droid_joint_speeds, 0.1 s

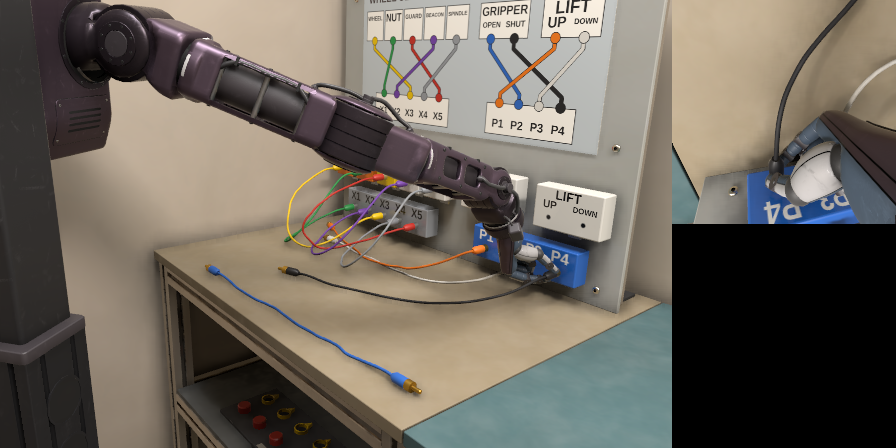R joints 1 70 -11 48 71 -34 -125, 336 -737 58, 28 -88 -37, 28 45 -85, 2, tips 14 30 104, 13 51 105, 6 38 53, -8 37 47, -18 36 43. Torso joints 760. Base. Camera -652 -627 408, 93 25 -28, 26 -97 1

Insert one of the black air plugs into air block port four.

[0.40, -0.13, -0.08, -0.32, -0.01, -0.09, -0.33, 1.00, 0.000, 0.000, 0.000, 0.000, 0.000, 0.000, 0.000, 0.000, 0.000, 0.000, 0.000, 0.000, 0.000, 0.000, 0.000, 0.000, 0.000, 0.000, 0.00]
